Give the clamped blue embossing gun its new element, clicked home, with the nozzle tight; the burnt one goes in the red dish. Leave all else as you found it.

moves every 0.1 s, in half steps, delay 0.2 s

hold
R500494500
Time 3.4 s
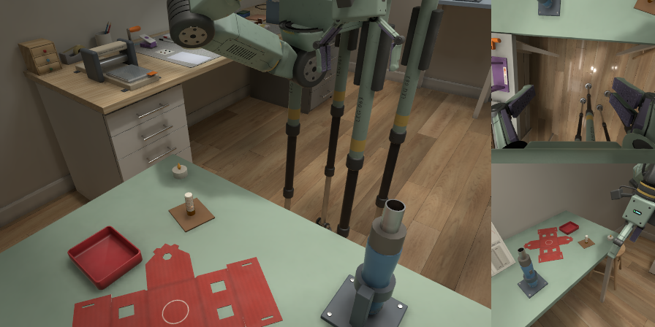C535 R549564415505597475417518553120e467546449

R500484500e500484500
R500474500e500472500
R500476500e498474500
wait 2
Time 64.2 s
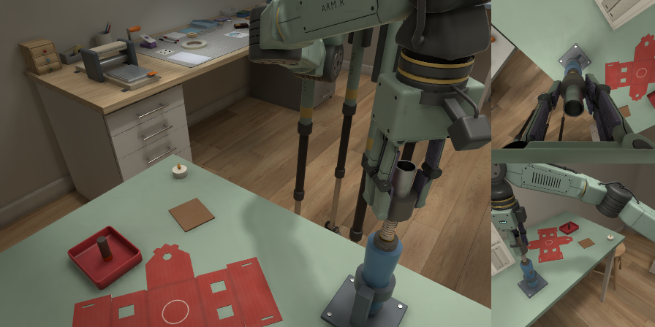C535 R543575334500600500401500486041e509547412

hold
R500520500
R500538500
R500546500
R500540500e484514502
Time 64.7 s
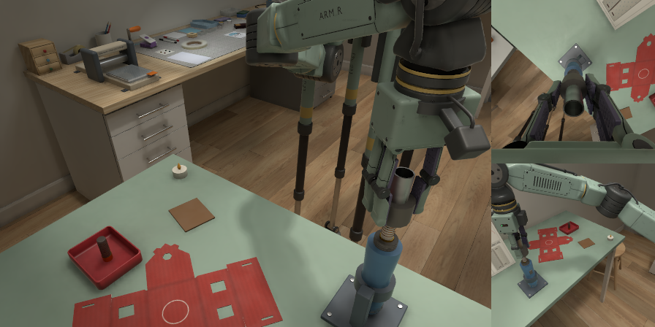C535 R543580335500600500401500486041e507549412

R500532500
R500524500
hold
R500504500
hold
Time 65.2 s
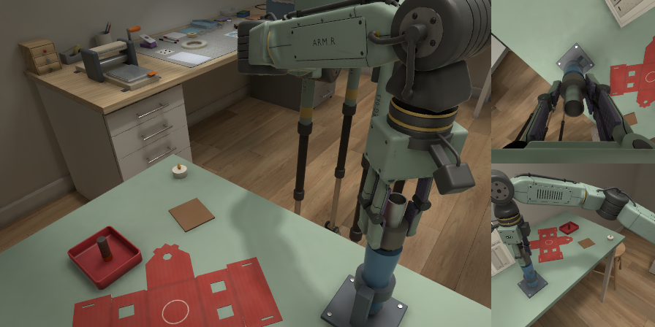C535 R543586334500600500401500486041e504552412

hold
R500502500502544500500
R500502500502588500500e502494502
R498502500500608500500
R498502500500610500500e499488506
R500502500500610500500
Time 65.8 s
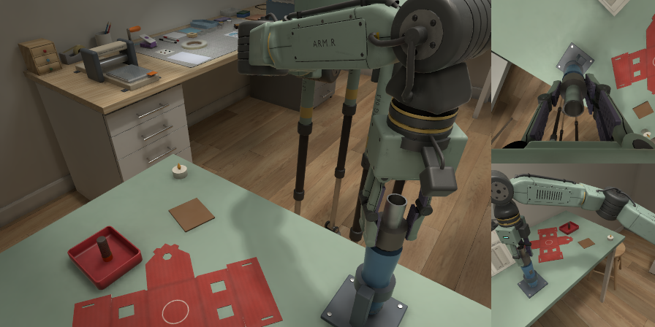C535 R543586334500600500407500536041e505551412

R500502500500610500500e501488506
R500502500500612500500
R500502500500610500500e501488506
R500502500500610500500
R500502502500610500500e501486506
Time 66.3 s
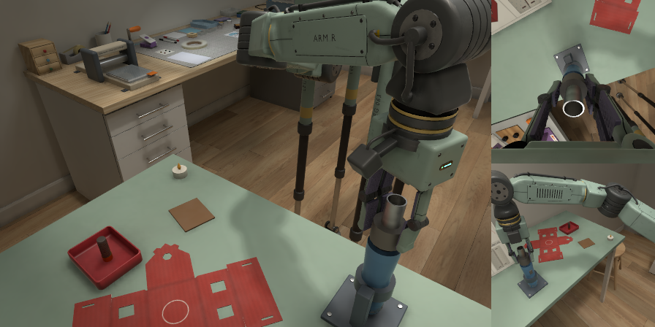C535 R543586334500600500471500596041e505548413

R500502502500610500500
R500502502500612500500e503484506
R500502500500610500500
R500502500500612500500e503484508
R500502500500610500500
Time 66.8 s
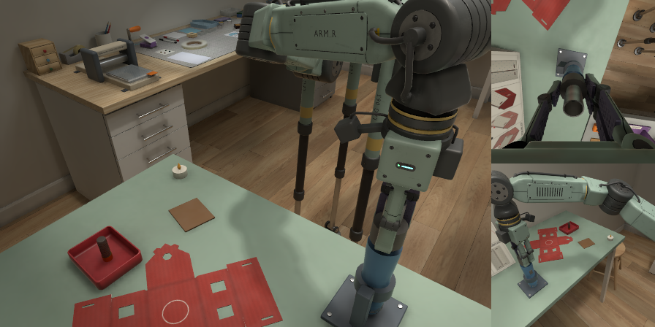C535 R543587334500600500565500576041e506545415

R500502500500608500500e498502500
R502502500500612500500
R502502500500610500500
R502502500500612500500e498504500
R500502500500610500500
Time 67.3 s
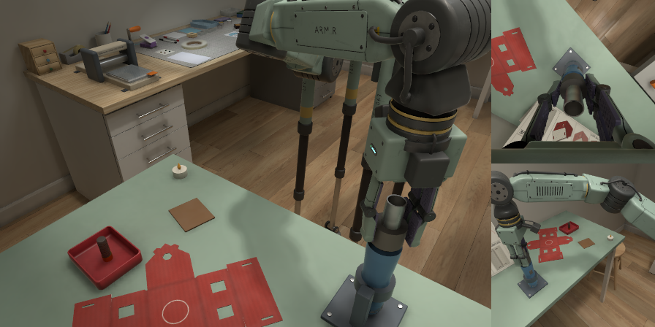C535 R543587335500600500597500476041e506543415

R500502500500608500500
R500502500500610500500e498504500
R500502500500610500500
R500502500500610500500
R500502500500610500500
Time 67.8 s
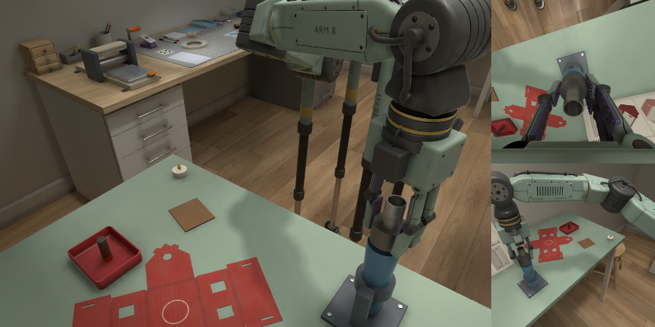C535 R543587335500600500531500405041e506544415

R500502498500612500500e498502500
R500502498500610500500
R500502500500602500500
R500502500500564500500
R500502500500526500500
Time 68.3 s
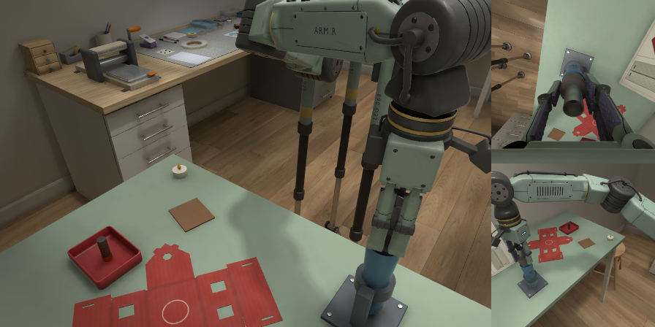C535 R543587335500600500445500416041e506543415

hold
hold
R500502500500500500512
hold
hold
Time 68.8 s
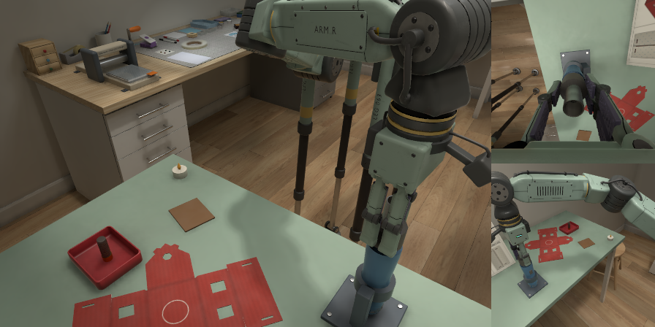C535 R543587335500600500429500429041e506543415

hold
hold
hold
R500500500500492500500
R500500500500454500500e502500500
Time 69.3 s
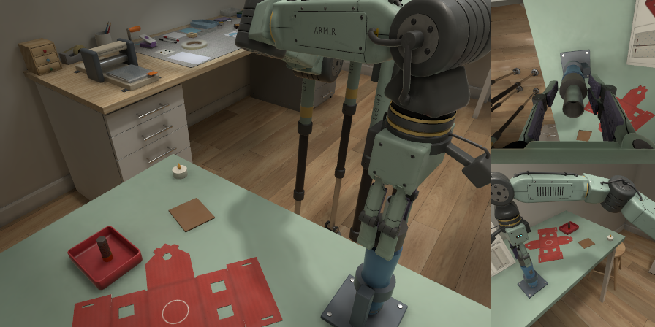C535 R543587335500600500429500429053e506543415

R500500500500414500500
R500500500500392500500
R500500498500388500500e497514494
R500500500500386500500
R500500500500388500500e498510496
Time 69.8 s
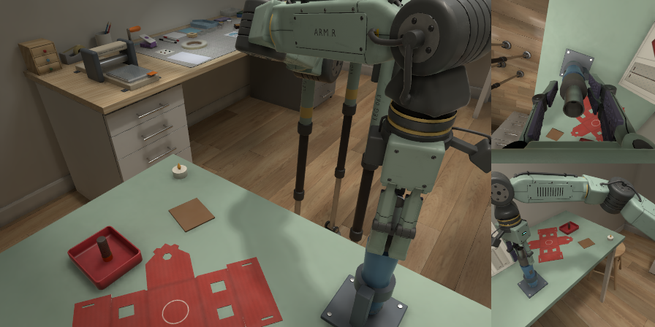C535 R543587334500600500494500400053e505546414

R500502500500390500500
R500500500500388500500
R500500500500390500500e500510496
R500500500500388500500
R500500500500388500500
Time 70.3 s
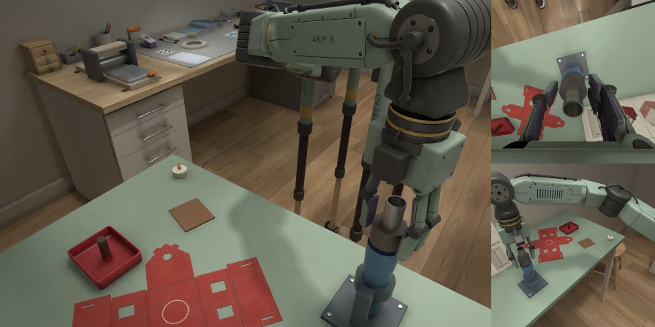C535 R543587334500600500582500442053e505549413

R500500500500388500500e500510496
R500500500498388500500
R500500500498390500500e498506498
R500500500500388500500
R500500500500388502500e502506496
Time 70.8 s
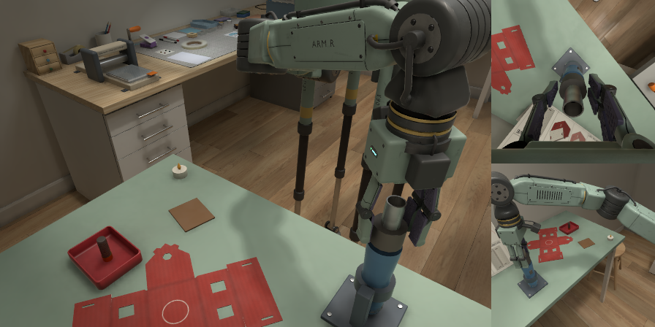C535 R543587335500600500592500538053e504552412

R500500500500388502500
R500500500500388500500e500506498
R500500500500386500500
R498500500500390500500
R500500500500390500500e500506498
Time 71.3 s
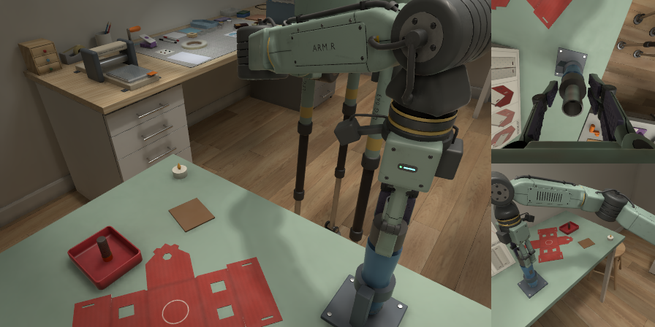C535 R543587335500600500516500599053e504554411

R500500498500390500500
R500500500500388500500e500502500
R500500500500398500500
R500500500500434500500
R502500500500474500500
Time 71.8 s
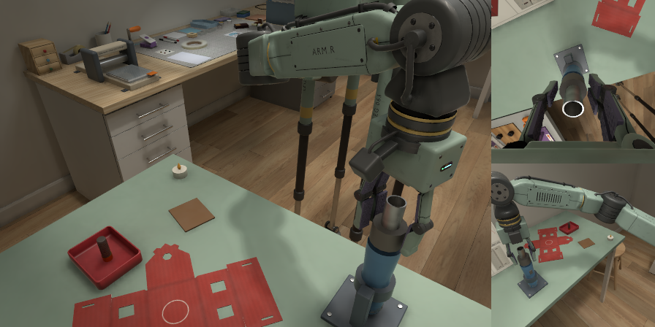C535 R543587334500600500426500567053e504556411

hold
hold
R500500500500502500460
R498500500500502500460
R498500500500500500460
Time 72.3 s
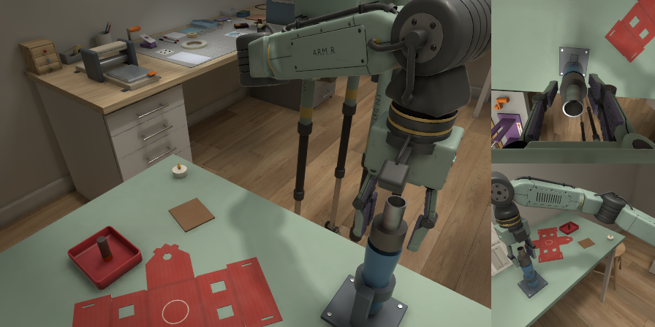C535 R543587334500600500418500558053e504556410

R500500500500500500460
R500500500500500500490
R500500500500500500490
R500500500500508500490
R500502500500546500500
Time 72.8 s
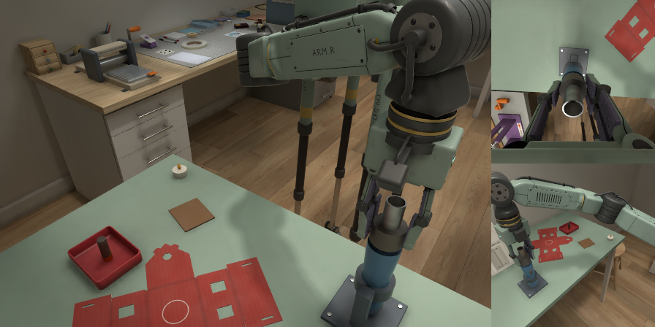C535 R543587334500600500419500558041e504556410

R500502500500586500500e498494502
R500502500500606500500
R500502500500610500500e498492504
R500502500500612500500
R500502500500612500500e498492504
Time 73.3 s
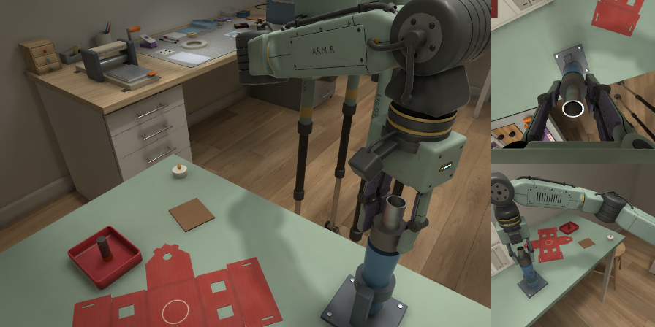C535 R543587334500600500477500597041e504555411

R500502500500614500500
R500502500500610500500e499490506
R500502500500612500500
R500502500500612500500e500490504
R500502500500612500500
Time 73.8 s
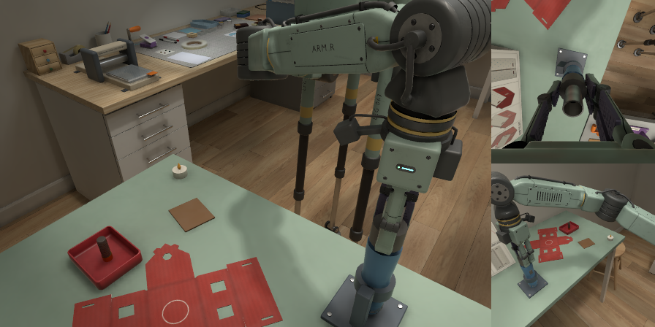C535 R543587334500600500563500578041e504553412

R500502500500614500500e500490504
R500502500500612500500
R500502500500612500500e500488504
R500502500500612500500
R500502500500614500500e501488506
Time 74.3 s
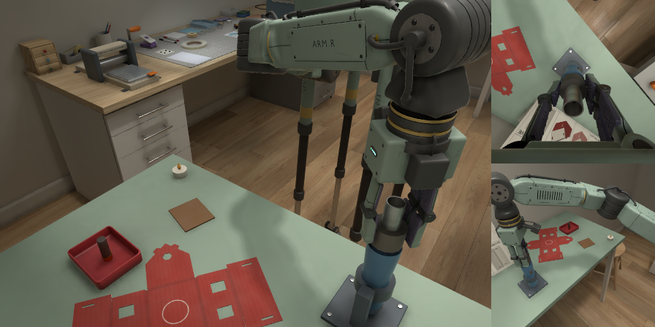C535 R543587334500600500598500478041e504550413

R500502500500612500500
R500502500500612500500e501488506
R500502500500610500500
R500502500500612500500e501486506
R500502500500612500500
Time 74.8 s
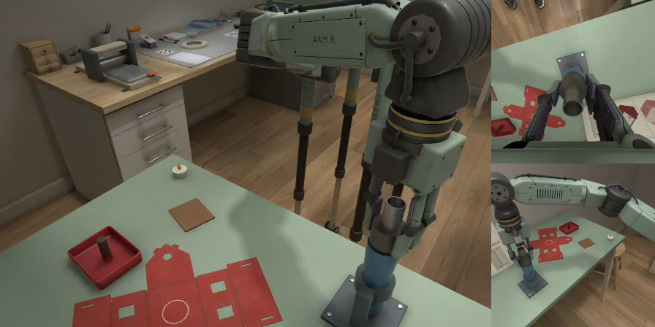C535 R543587334500600500542500409041e505547414

R500502500500612500500e503484508
R500502500500612500500
R500502500500606500500
R500502500500566500500e502490504
R500502500500524500500
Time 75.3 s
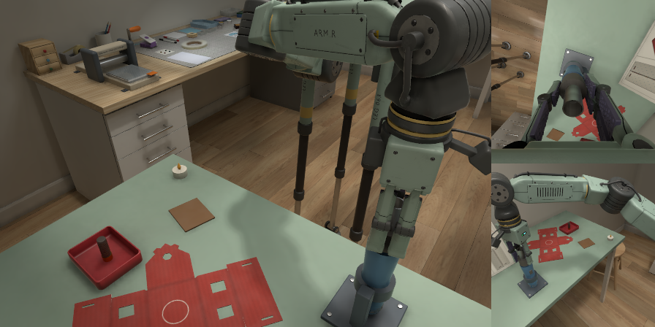C535 R543587334500600500437500422041e506544415

hold
hold
R500502500500500500512
hold
hold
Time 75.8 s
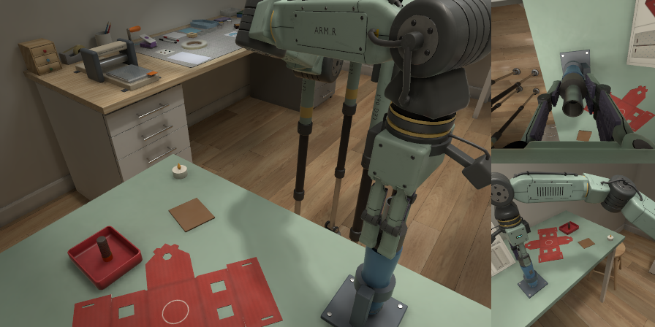C535 R543587334500600500429500430041e506543415

hold
R500500500500492500500
R500500500500454500500
R500500500500412500500e496510498
R500500500500392500500
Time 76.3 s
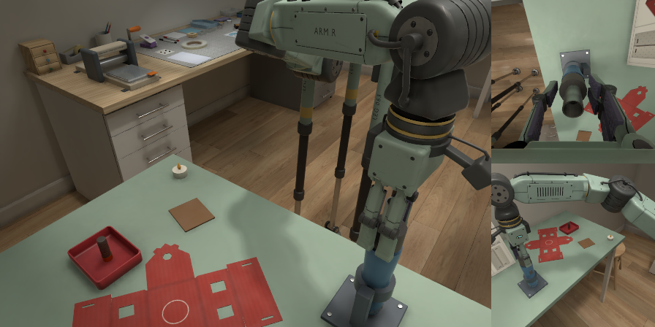C535 R543588334500600500433500426053e506544415

R500500500500388500500
R500500500500388500500e497514494
R500500500500390500500
R500500500500388500500e498510496
R500500500500390500500
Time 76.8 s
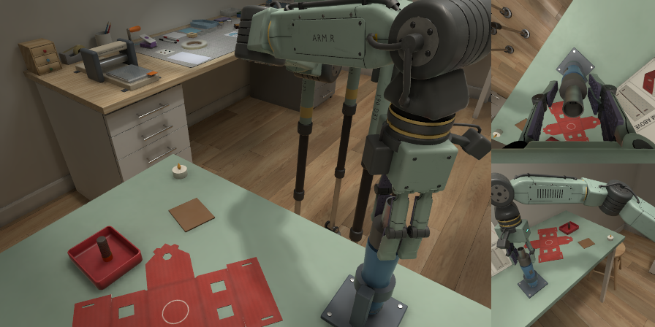C535 R543588334500600500524500403053e505548414

R500500500500388500500
R500502500500388500500e500510496
R500500500500388500500
R500498500498388500500
R500500500500386500500e500508498
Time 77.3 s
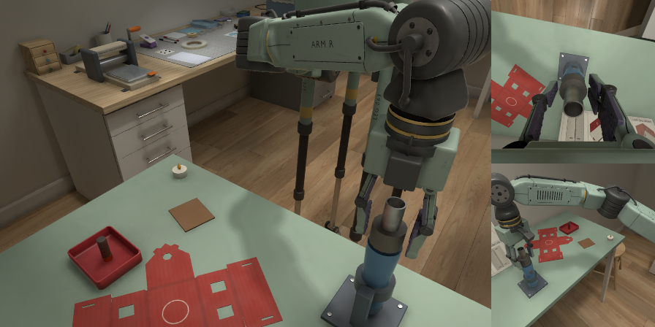C535 R543588334500600500597500478053e504551413

R500502500500388502500
R502498500500390500500
R502500500500386500500e500508498
R498500500500386500500
R500500500500390500500
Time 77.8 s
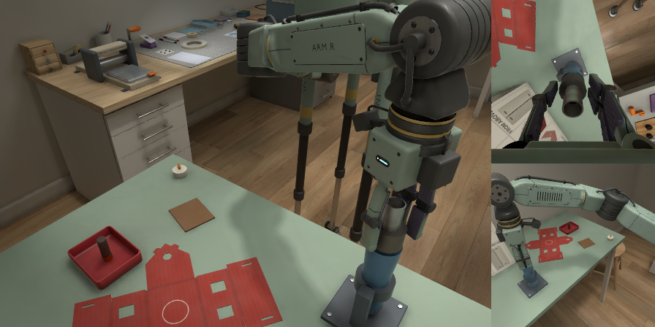C535 R543588334500600500569500572053e504553412

R500500500500388500500e500508498
R500500500500390500500
R500498500500388500500e498504502
R500500500500390500500
R500502500498390500500
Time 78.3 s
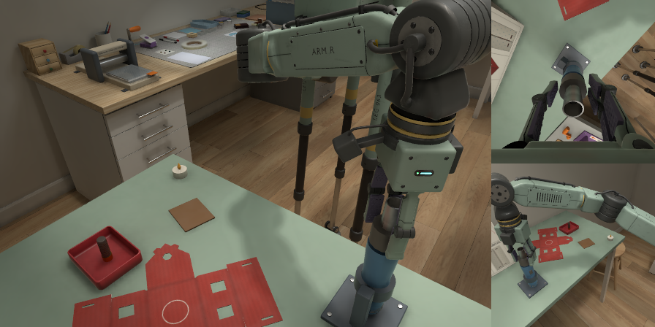C535 R543587335500600500485500599053e504555411

R500502500500394500500e500506498
R500500500500432500500
R500498500500476500500
hold
hold
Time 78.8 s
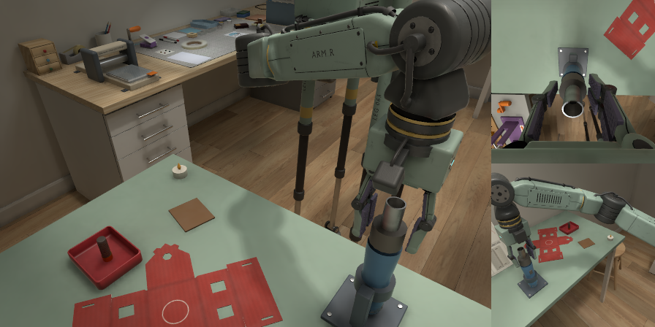C535 R543587335500600500419500558053e504556410

R500500500500502500460
R500500500500500500460
R500500500500500500460
R500500500500500500460
R500500500500500500460
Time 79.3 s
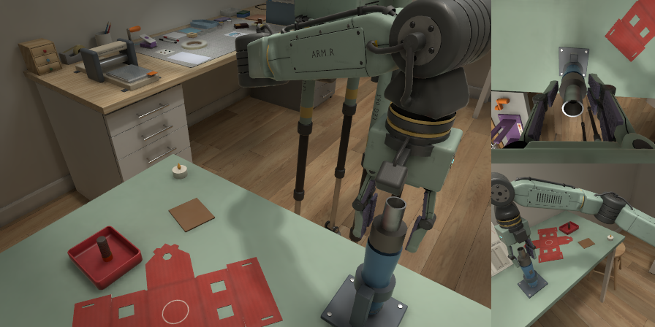C535 R543587335500600500419500558042e504556410

R500500500500500500490
R500500500500500500490
R500500500500500500490
R500500500500508500500
R500502500500544500500
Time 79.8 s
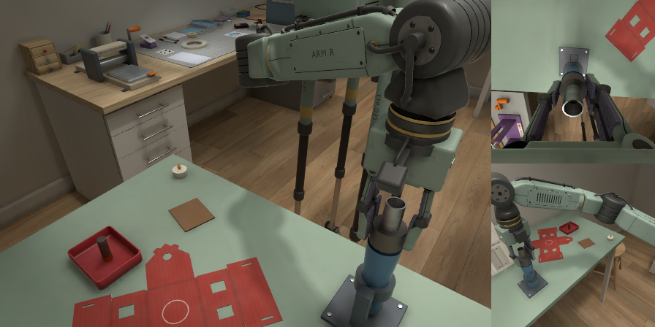C535 R543587335500600500419500558041e504556410

R500502500500586500500e498494502
R500502500500608500500
R500502500500612500500e498492504
R500502500500610500500
R500502500500610500500e500494502
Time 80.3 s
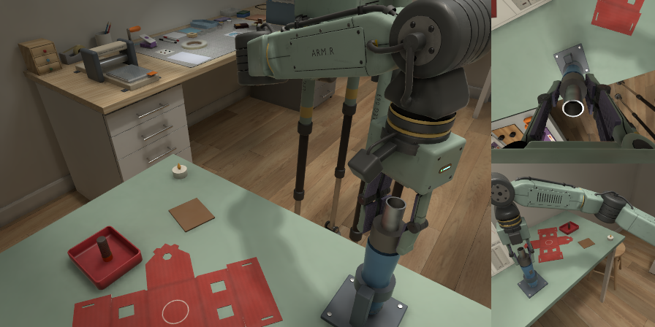C535 R543588334500600500468500595041e504555411

R500502500500612500500
R498502500500612500500e500490502
R500502500500612500500
R500502500500612500500e500490504
R500502500500612500500
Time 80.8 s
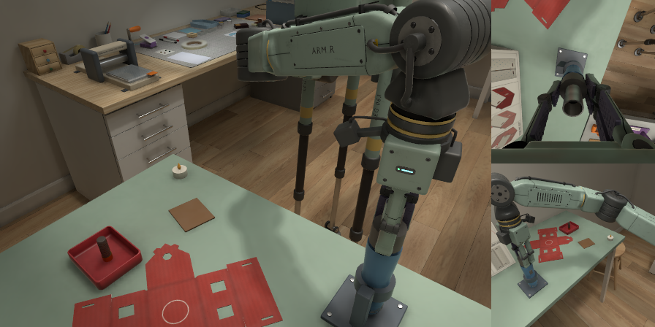C535 R543588334500600500570500571041e504553412

R500502500500612500500e499490506
R500502500500612500500
R500502500500612500500e500490504
R500502500500610500500
R500502500500610500500e501486506
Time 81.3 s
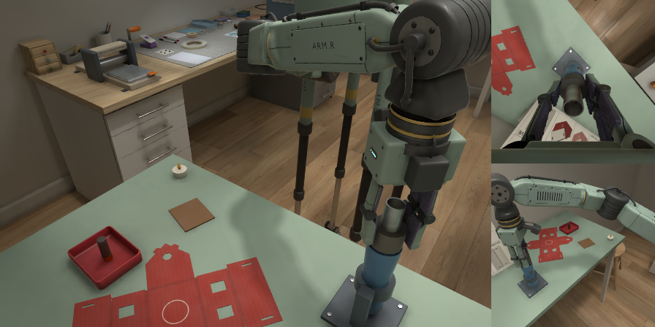C535 R543588334500600500599500487041e504551412

R500502500500610500500
R500502500500612500500e501486506
R500502500500614500500
R500502500500612500500e501488508
R500502500500612500500
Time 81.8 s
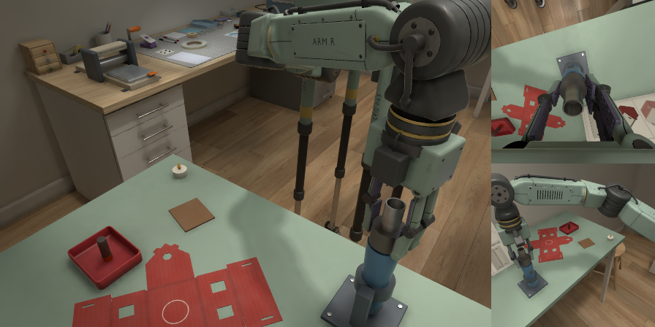C535 R543588334500600500532500405041e505548413

R500502500500614500500e503484508
R500502500500612500500
R500502500500602500500
R500502500500564500500
R500502500500526500500
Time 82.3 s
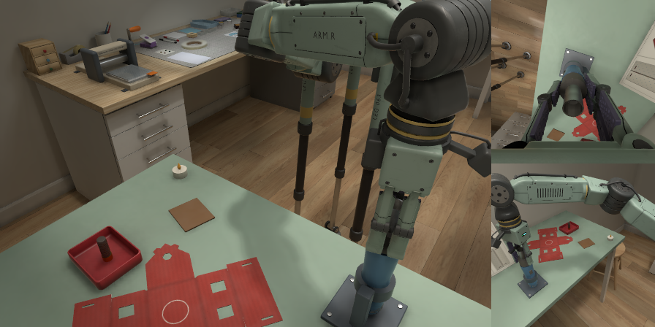C535 R543588335500600500438500421041e505545415

hold
hold
R500502500500500500512
hold
hold
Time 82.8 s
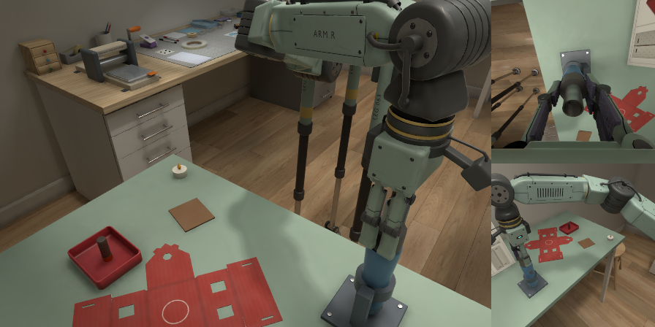C535 R543588335500600500429500429041e505544415

hold
R500500500500492500500e502494502
R500500500500454500500
R502498500500412500500
R500500500500390500500e497512494
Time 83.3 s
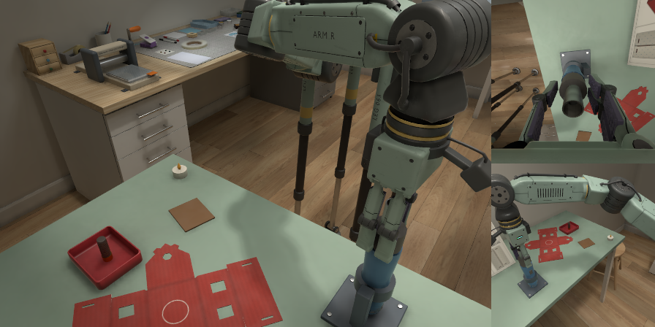C535 R543588335500600500433500426053e505544415

R500500498500390500500
R500498500500388500500
R500500500500390500500e496512498
R500502500500388500500
R500500500500388500500
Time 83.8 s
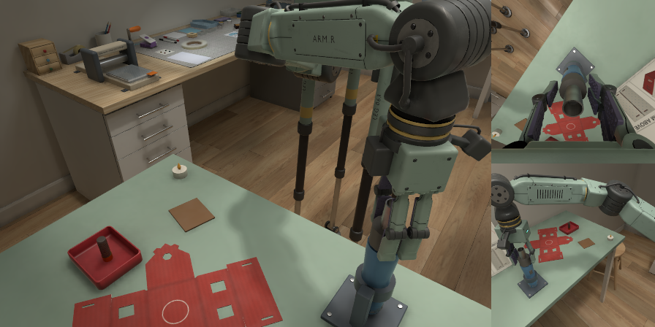C535 R543588334500600500534500406053e504548414

R500500500500390500500e498510496
R500500500500388500500
R500500500500386500500e500508498
R500500500500388500500
R500500500500390500500
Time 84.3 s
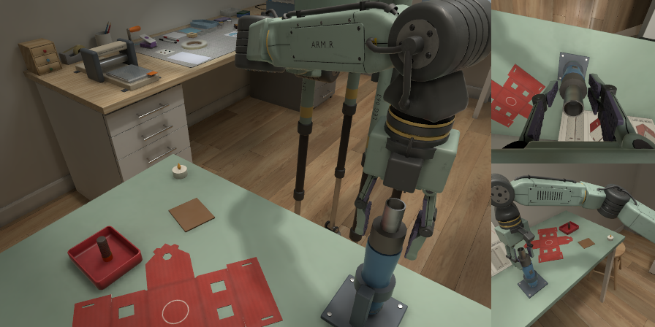C535 R543588335500600500598500480053e504551412

R500500500500388500500e500508498
R500500500500388500500
R500500500498388500500
R500500500500388500500e498506500
R500500500500388500500
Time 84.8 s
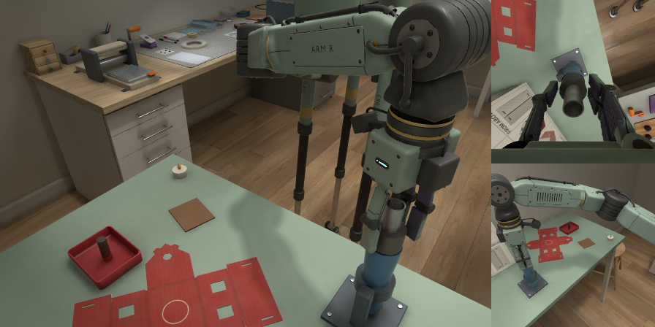C535 R543588335500600500576500565053e504554411

R500498500500388500500
R500502500500390500500e500506498
R500502500500388500500
R500500500498390500500
R500500500498390500500e498506498
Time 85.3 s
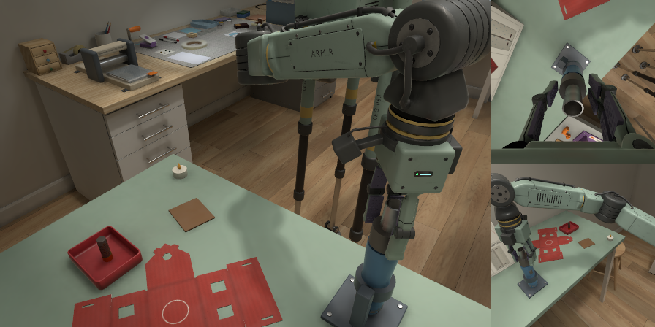C535 R543588335500600500485500599053e504556411

R500500500500398500500
R500498500500434500500
hold
hold
R500500500500500500500
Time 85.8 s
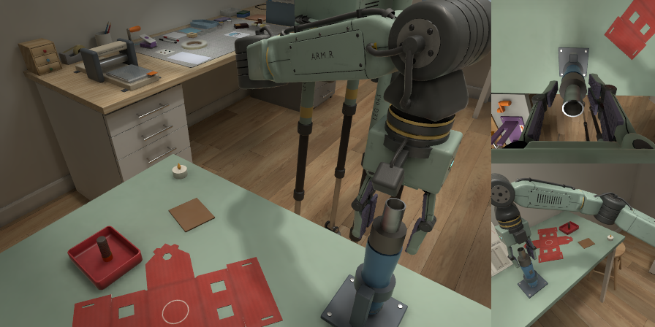C535 R543588334500600500418500558053e504557410

hold
hold
R500500500500500500460
R500500500500500500460
R500500500500500500460
R500500500500500500460
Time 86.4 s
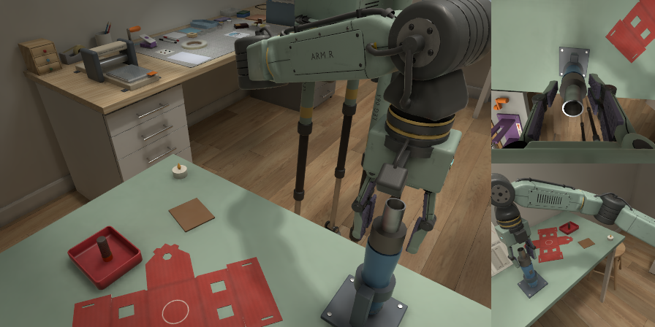C535 R543588334500600500418500557048e504557410

R500500500500500500460
R500500500500500500490
R500500500500500500490
R500500500500500500490
R500502500500508500500
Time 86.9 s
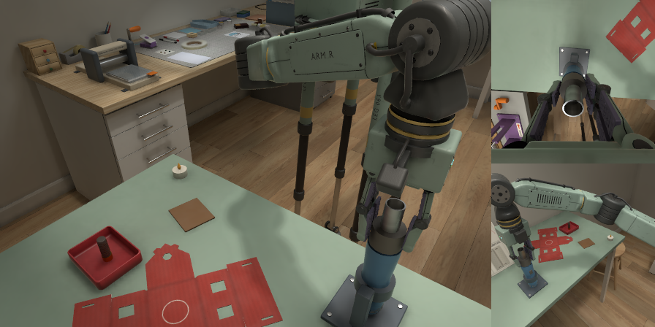C535 R543588334500600500418500557041e504557410

R500502500500544500500e500492502
R500504500500584500500
R500504500500604500500
R500504500502610500500e500494502
R500504500502608500500
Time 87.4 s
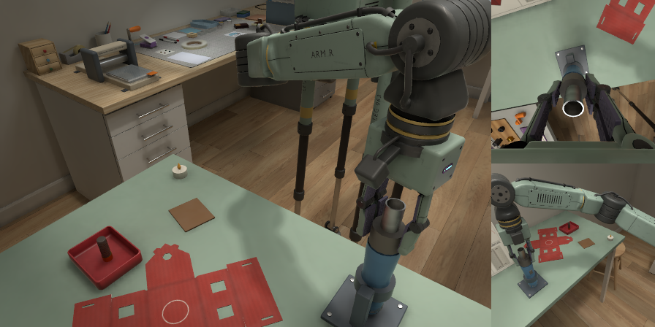C535 R543588334500600500465500594041e504556411

R500504500500608500500
R500504500500608500500e498492504
R500504500502608500500
R500504500500610500500
R500504500500608500500e498492504
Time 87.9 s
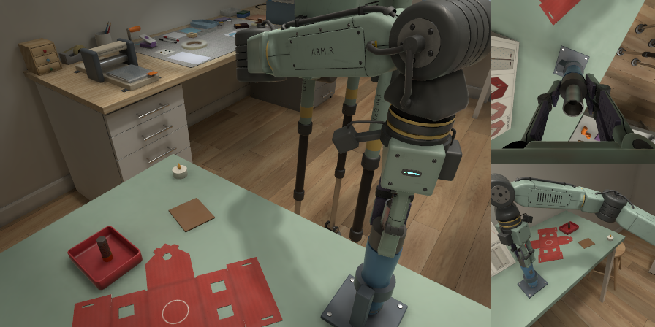C535 R543588334500600500559501580041e504554411

R500504500500608500500
R500504500500608498500e498488504
R500504500500608498500
R500504500500610500500
R500504500500608498500e498490504
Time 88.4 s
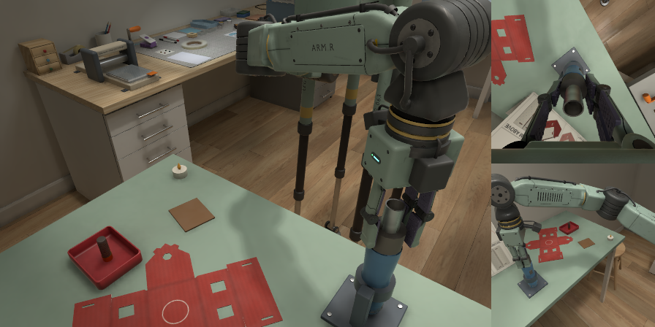C535 R543588334500600500600500504041e504552412

R500504500500610498500
R500502500500608500500
R500502500500608498500e500490502
R500502500500610498500
R500502500500604500500e501488506
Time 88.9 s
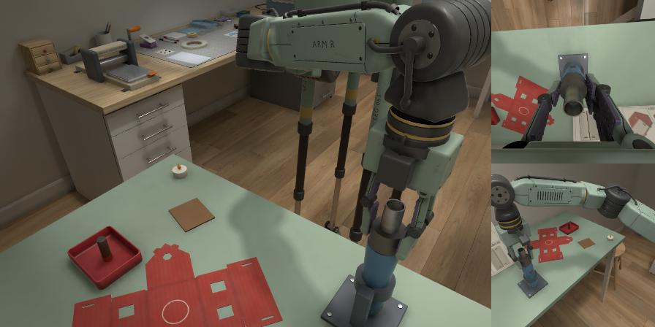C535 R543588335500600500552500414041e504549413

R500502498500570500500
R496502498
R498502500500508500500
hold
R500502500500502500519
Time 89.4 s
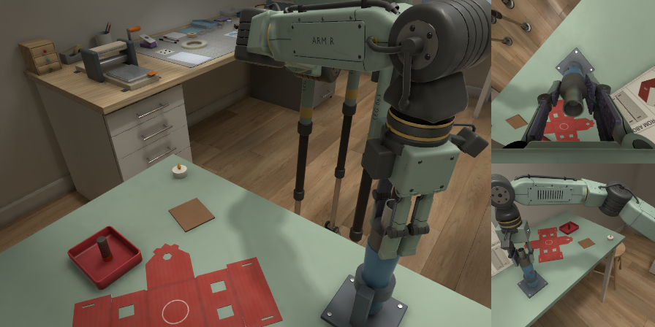C535 R543588335500600500515500401041e504548414

hold
hold
hold
hold
hold
hold
